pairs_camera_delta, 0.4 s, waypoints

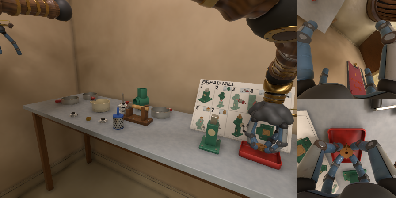R 449 183 574, -3 96 26, -99 1 -14, 35, tips 0 -28 178, 28 0 177, 0 26 179, -26 0 178. L -889 -274 832, -3 97 26, 82 17 -55, 195, tips 0 110 179, 110 0 179, 0 -110 179, -110 0 179. Camera 365, 3 -97 -26

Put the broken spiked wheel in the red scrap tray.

R: position x=+2 y=+29 z=+7 rotation rx=+0.0 ry=+0.0 rz=-0.2 grip=-15 thumb thumb_x=+0 thumb_y=+3 thumb_z=-2 index index_x=-1 index_y=+0 index_z=-1 middle middle_x=-1 middle_y=-5 middle_z=-2 ring ring_x=+4 ring_y=+0 ring_z=-2 | L: position x=+0 y=+0 z=+0 rotation rx=+0.0 ry=+0.0 rz=-0.1
